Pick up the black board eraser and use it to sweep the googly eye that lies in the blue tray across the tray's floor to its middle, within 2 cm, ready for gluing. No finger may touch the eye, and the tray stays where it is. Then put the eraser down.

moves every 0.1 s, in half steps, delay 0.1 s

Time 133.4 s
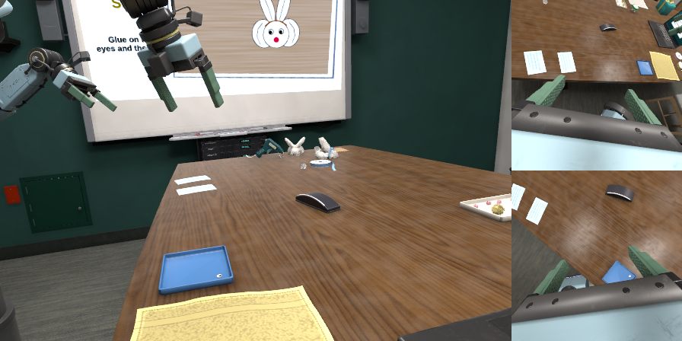C513 R469505416524589538587497451110e462447322 L388502493574565485491487401110e283504500

hold
R500504500 L500504500
R500518500e500518500 L500518500e500518500
R500534500e500536500 L500534500e500534500
R500546500e500544500 L500546500e498544500
R500550500e500544500 L500550500e498546498
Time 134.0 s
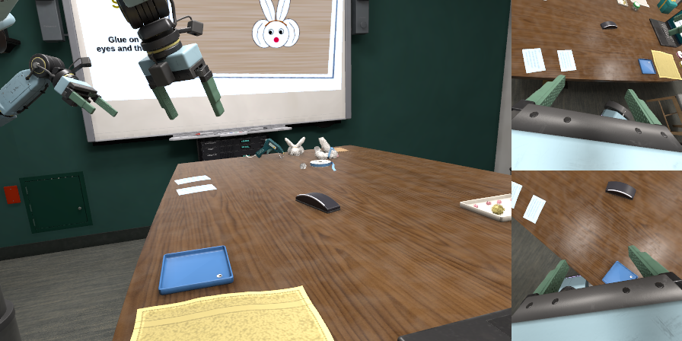C513 R469511416524589538587497451110e462450322 L388507493574565485492486401110e283508500

R500552500e502544502 L500552500e498548498
R500546500e500542500 L500546500e500544498
R500540500e500540500 L500540500e500540500
R500536500e500540500 L500536500e500538500
R500536500e500538500 L500534500e502536502
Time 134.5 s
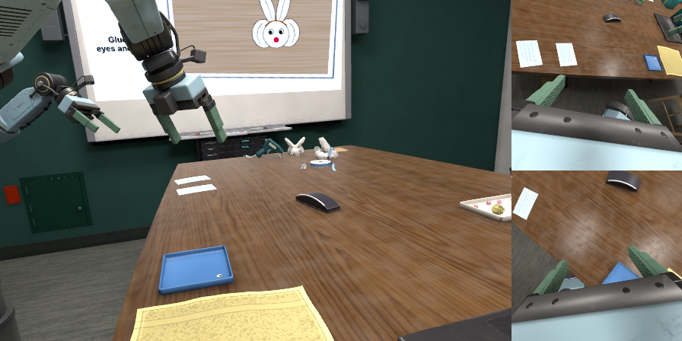C513 R469523416524589538587497451110e462462322 L388520493574565485491487401110e282520499

R500528500e498538498 L500526500e504534504
L500514500e504520504
L500502500
hold
hold
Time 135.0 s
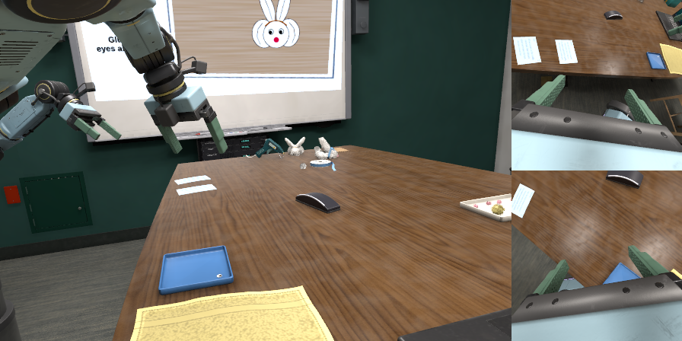C513 R469528416524589538587497451110e462469322 L388524493575565485491487401110e283527500

hold
R517508517502512498500
R535514534506524496500
R544518544508530496500
R546518542508532496500e547656560
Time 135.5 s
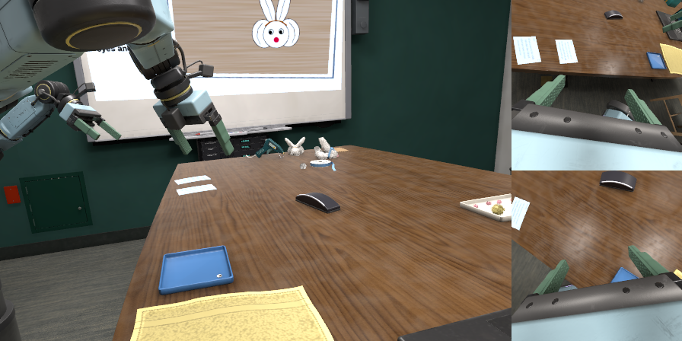C513 R474530421530588537581497442110e466476325 L388524493574565485492487401110e283527500

R548520542506534494500e535668576
R550520548506536492500e520640587
R552520552506538492500e510606591
R554522550506538492500
R554522548506538490500
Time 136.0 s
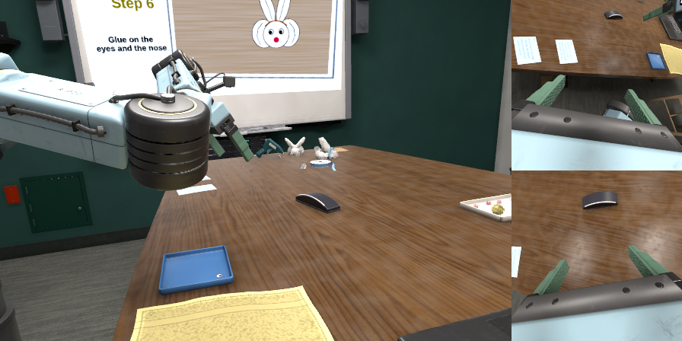C513 R487535434545584530558498418110e474512346 L388524493574565485492487401110e283527500

R552522548505538488500
R552522548505536488500
R554524548505536488500
R554524544505538488500
R552524544502538490500
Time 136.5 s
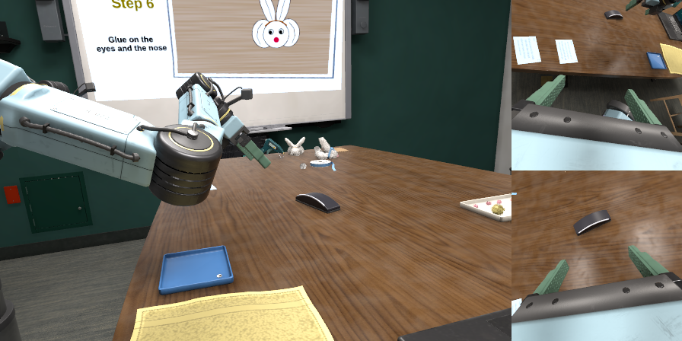C513 R501542447561578515526498403110e473524367 L388524493574565485492487401110e283527500

R554526544503538488500
R554528542503536488500
R554530540501536488500
R554530538501538488500
R553534534501538488500
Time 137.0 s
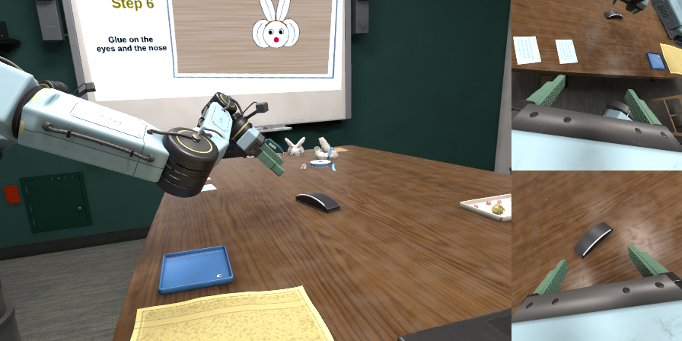C513 R515550458569572492490499401110e468527388 L388524493574565485492487401110e283527500

R551538528499536488500e464490591
R547540520498530490500e462486582
R540542512498522492500
R528532503498512494500
R516518499500504498500
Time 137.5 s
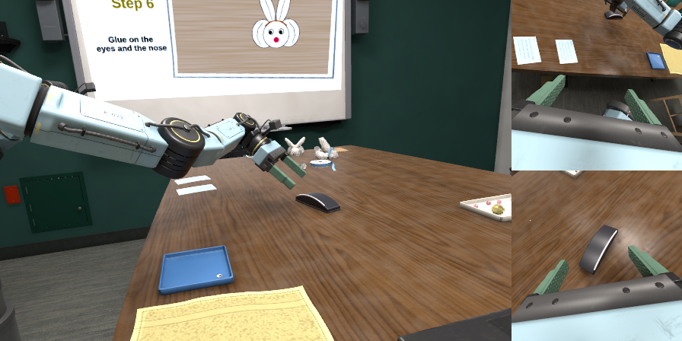C513 R527561464569566471462499407110e458524410 L388524493574565485492487401110e283527500

R508506498
hold
hold
R504502498
R518512493
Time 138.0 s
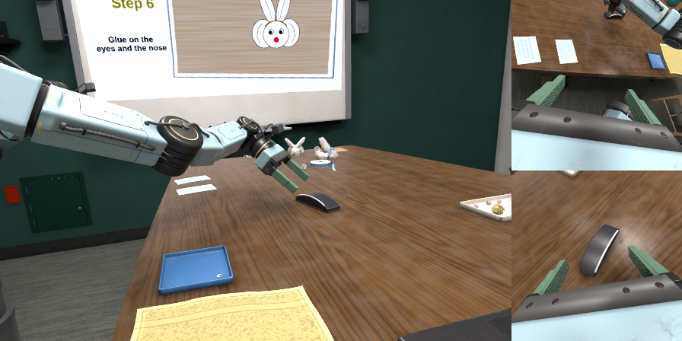C513 R528563464570566471462500408110e457523413 L388524493574565485491487401110e283527500

R531522487
R532530489500498498500
R526534491
R516534495
R508528498500500500460
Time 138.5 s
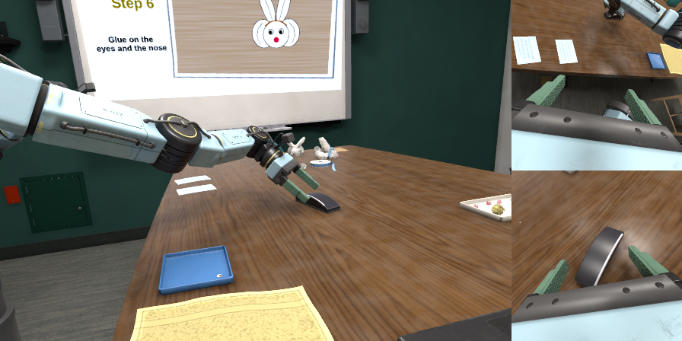C513 R535570461570565471462500407110e456522415 L388524493574565485492487401110e283527500

R504518500500500500460
R500510500500500500460
R500504500500500500460
R500504498500500500490
R500502500500500500490
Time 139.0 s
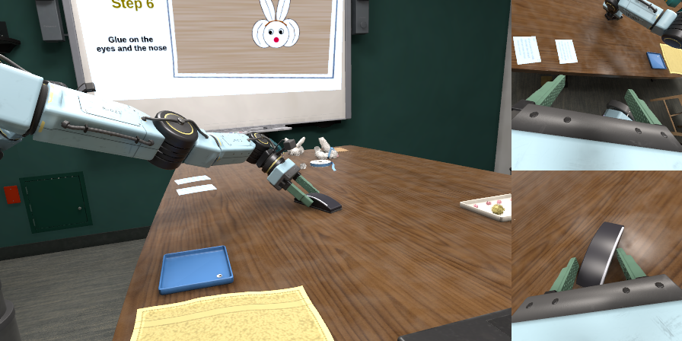C513 R536573461570565471462500407070e454521418 L388524493574565485491487401110e283527500

R500502500500500500468
R500500500
hold
hold
hold
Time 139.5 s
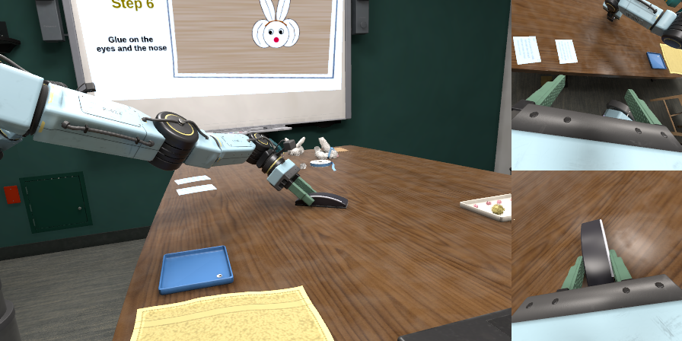C513 R535574461570565472462500407044e454521418 L388524493574565485491487401110e283527500

R492474490502506502500
R479448473504512506505
R462440450504522508500
R445446430506530510500
R433456419505534512500
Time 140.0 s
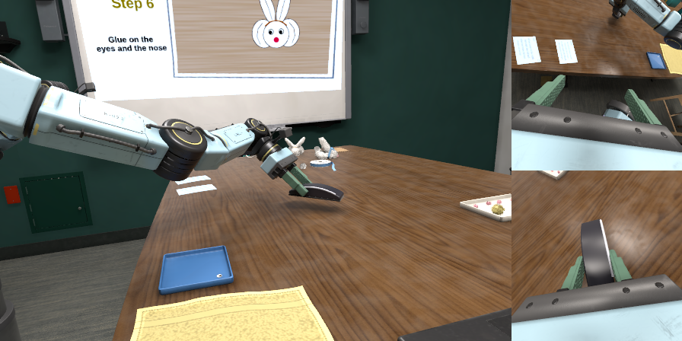C513 R530564454564569466452501412044e460525408 L388524493574565485491487401110e283527500

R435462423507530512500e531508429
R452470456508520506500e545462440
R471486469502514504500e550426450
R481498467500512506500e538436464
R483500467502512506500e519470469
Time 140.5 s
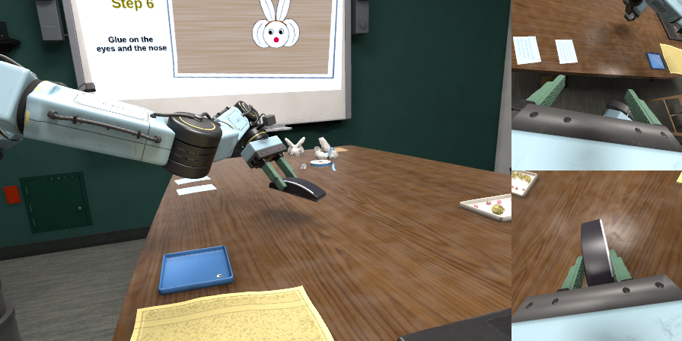C513 R517556439552574458436501424044e470520391 L388524493574565485491486401110e283527500

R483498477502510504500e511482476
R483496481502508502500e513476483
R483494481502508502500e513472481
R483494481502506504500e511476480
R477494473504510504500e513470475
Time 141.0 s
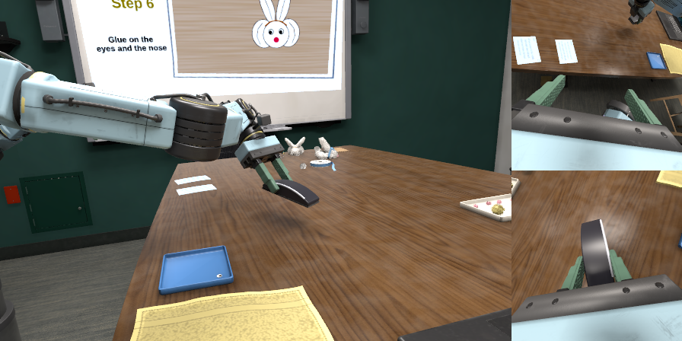C513 R513556433546577455430500429044e475513384 L388524493574565485491487401110e283527500

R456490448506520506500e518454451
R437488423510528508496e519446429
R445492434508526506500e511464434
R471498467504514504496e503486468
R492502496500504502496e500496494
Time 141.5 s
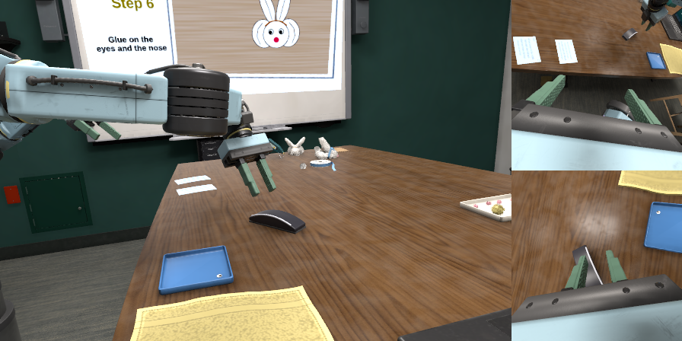C513 R501553418534582453418501443034e479503371 L388524493575565485491487401110e283527500

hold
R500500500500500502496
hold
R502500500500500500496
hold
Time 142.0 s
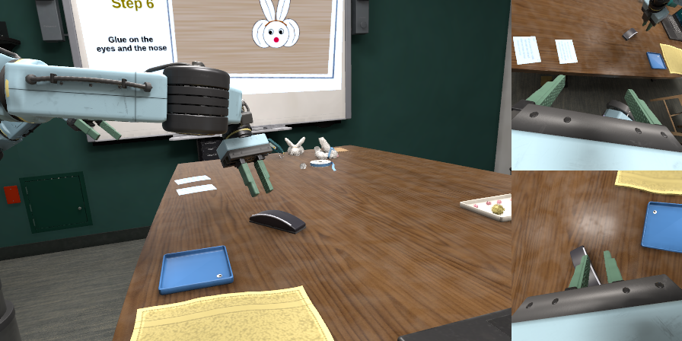C513 R501554418532582453418500443022e479502370 L388524493574565485491487401110e283527500

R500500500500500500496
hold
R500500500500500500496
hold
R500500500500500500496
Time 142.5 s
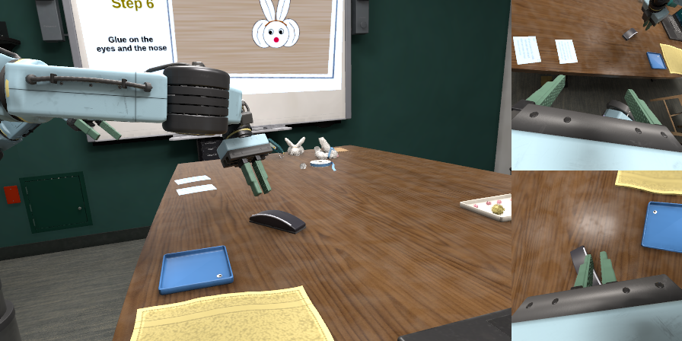C513 R501554418533582453418500443014e479502370 L388524493574565485491487401110e283527500

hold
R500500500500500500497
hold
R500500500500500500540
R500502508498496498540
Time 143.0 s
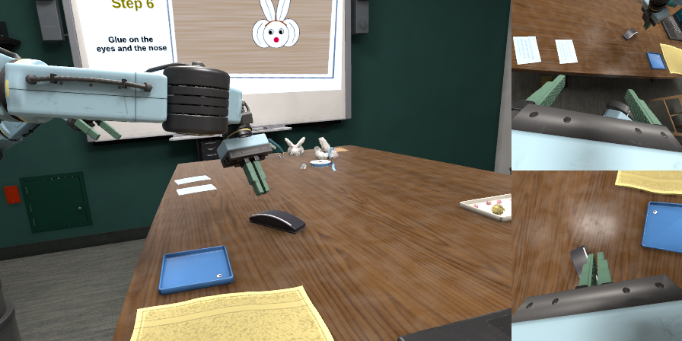C513 R501554418533582453418500443005e479502370 L388524493574565485491487401110e283527500

R499506518494492496540e499494520
R501512532492486494540e498490536
R500516544488480489540e496490550
R500522548487476487527e493492558
R502524548487476487500e492490556
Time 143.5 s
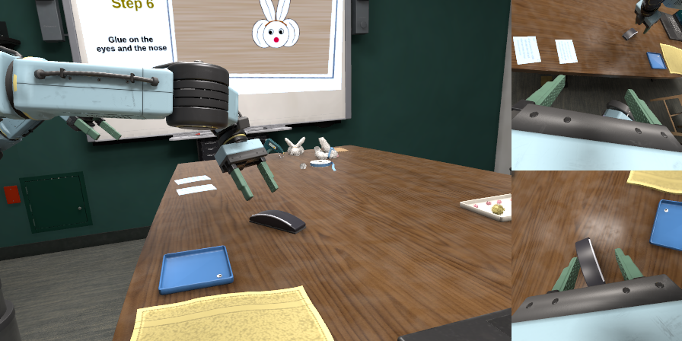C513 R501557426543576452425500433072e478501378 L388524493574565485492487401110e283527500

R506524538490480492500e492496544
R507524524492486494500
R508522508
R504516500
R502508498
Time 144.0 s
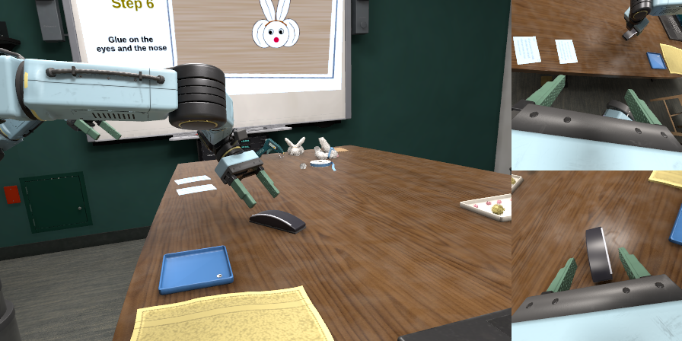C513 R502563433554569453435499424077e476501388 L388524493574565485491487401110e283527500

hold
hold
R502502498
R512512491500498500500
R521522483
R523530481
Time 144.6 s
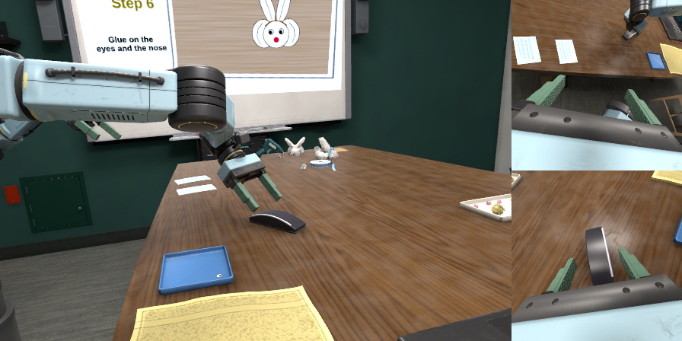C513 R504565431554570453435500424077e476502387 L388524493574565485491487401110e283527500

R519534485500500498487
R513532489
R504526494500500500464
R500516500
R500510500
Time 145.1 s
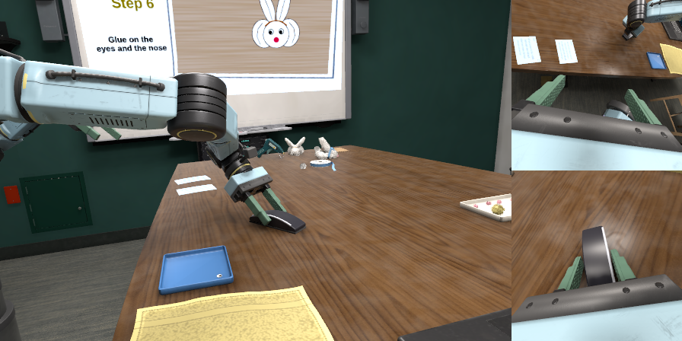C513 R507573428555569453435500424044e476505386 L388524493574565485491487401110e283527500

hold
hold
R496482494502504502500
R487460483506510504505
R474444463510518508500
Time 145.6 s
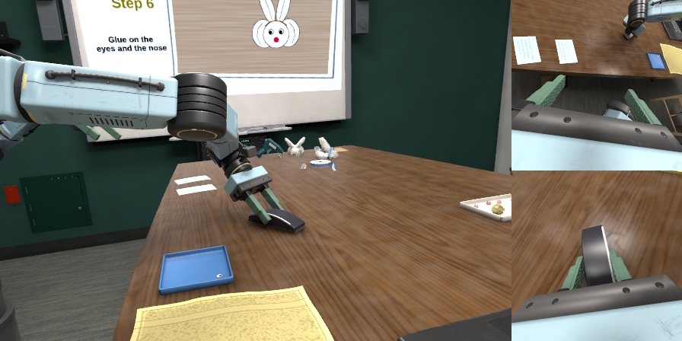C513 R507571427553570453434500425043e476505385 L389525493574565485491486401110e283527500

R460446446511526513500
R455456436513530513500e509474430
R449466430513530513500e505476424
R445474428516530511500
R443480425516532511500
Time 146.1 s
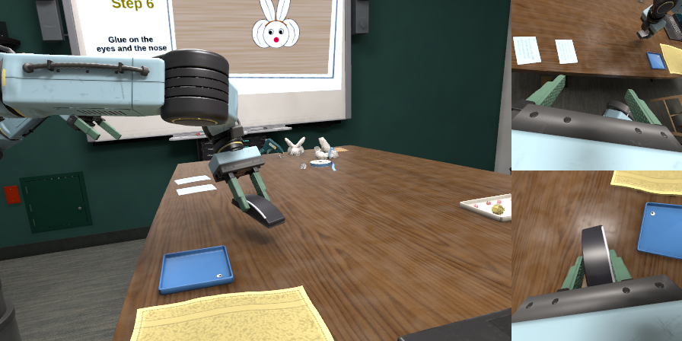C513 R495559412534581452418501443043e479498368 L388524493574565485491486401110e283527500

R443488423516532511500
R445494426516530511500
R445500426518530509500
R447506430516530507500
R456514444514524505500
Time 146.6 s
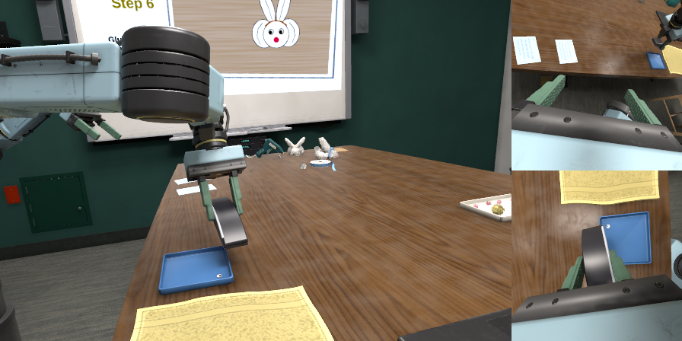C513 R481557392514590459405500468043e476495343 L388524493574565485491486401110e283527500

R470518461510518504500
R483516477506510502500
R494512492
hold
hold
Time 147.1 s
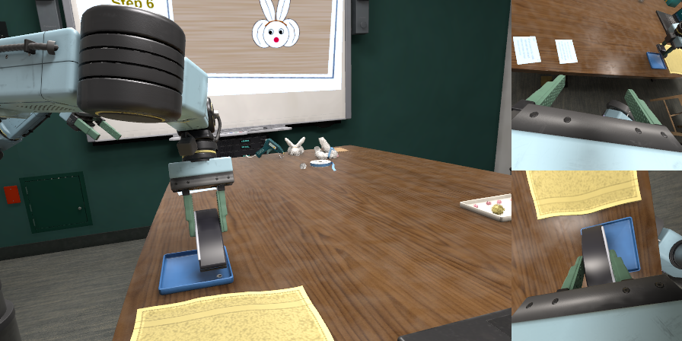C513 R475561384508593463402500479043e472494332 L388524493574565485491487401110e283527500

hold
R500512502
R498522504500502500500
R498524502
R500520500
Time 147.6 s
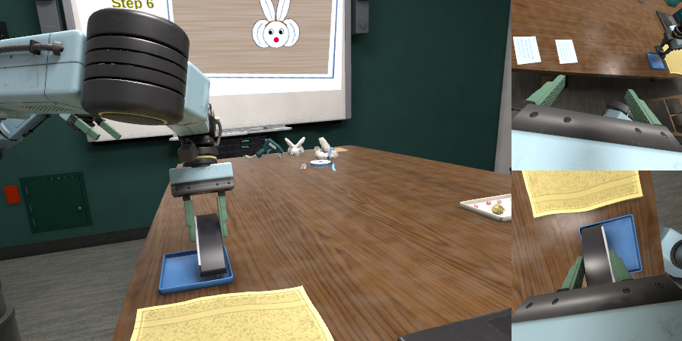C513 R475564385508593463402500480043e472494333 L388524493574565485491487401110e283527500

R500514500
R498510504500498500500
R494508504500488502500
R490506502500478504500
R488502499500470504500
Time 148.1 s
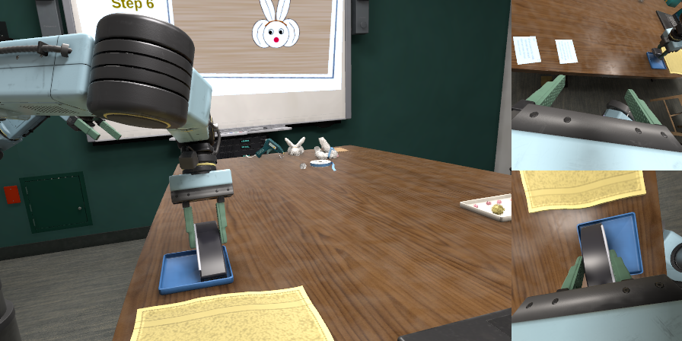C513 R474566385509592462403499474044e473495334 L388524493574565485491487401110e283527500

R486500499500466506500
R486500499498464506500
R486500499498462508500
R486500499498464508500
R486500497498468506500
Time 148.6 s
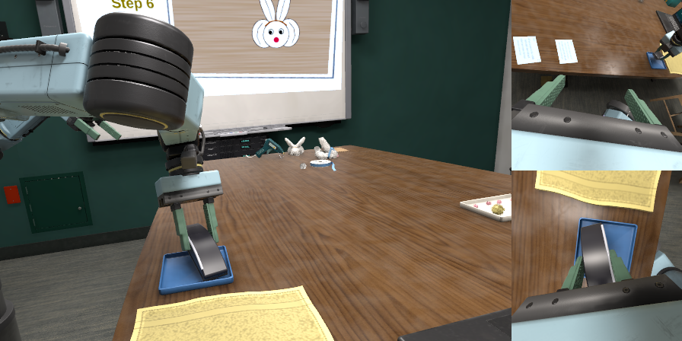C513 R471566385516592464417493445044e472495334 L388524493574565485491487401110e283527500

R488500497498474504500
R488500499500480504500
R482500505500488504500
R473500513500494502500
R469502517
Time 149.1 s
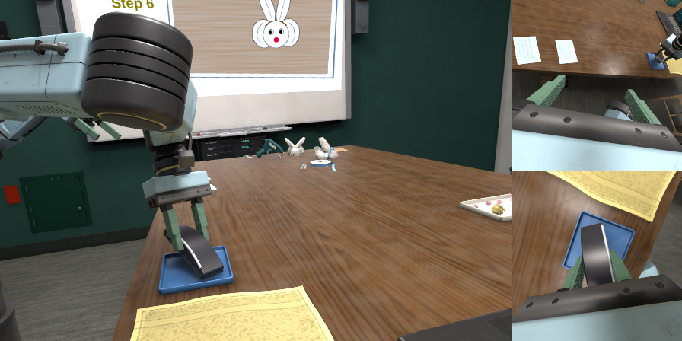C513 R466566385520592467429490430043e472495333 L388524493574565485491487401110e283527500

R471502515
R471502515
R473502515
R484502509
hold
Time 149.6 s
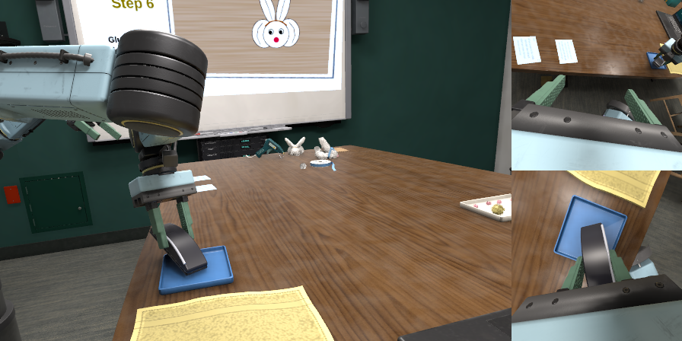C513 R459566389521592466430490430044e475498340 L388524493574565485491487401110e283527500

R498500500
hold
hold
R522484509498500496500
R545470520494500492500e507492518
R571472533489502483500e514494537
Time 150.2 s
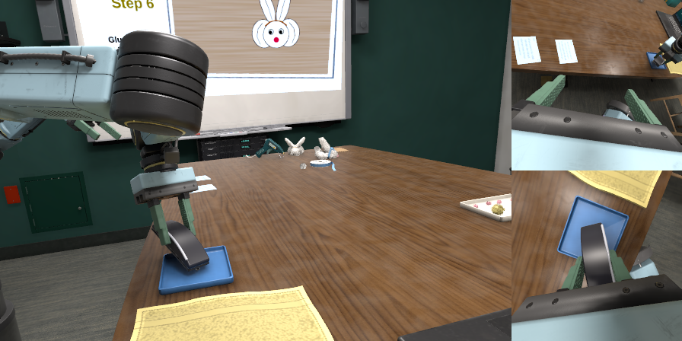C513 R461564390522591466429491430043e475498341 L388524493574565485492487401110e283527500

R590484542485502477500e515504559
R598498544483502473500e515510567
R598512544483502471500
R590528542483500473500
R579542535483500475500
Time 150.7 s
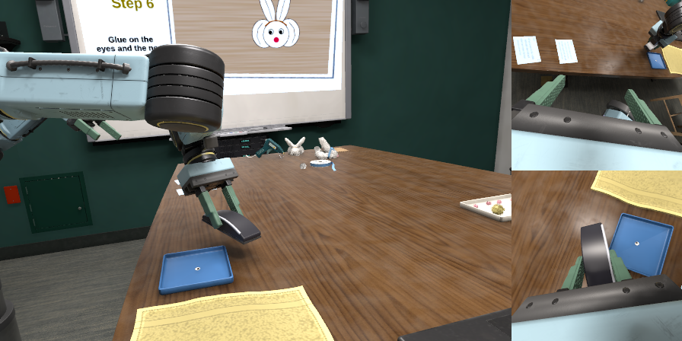C513 R486563402539579453426497432043e478499355 L388525493574565485492487401110e283527500

R555548524489500481500
R527548513495500488500
R510534504
R502518500498498498523
hold
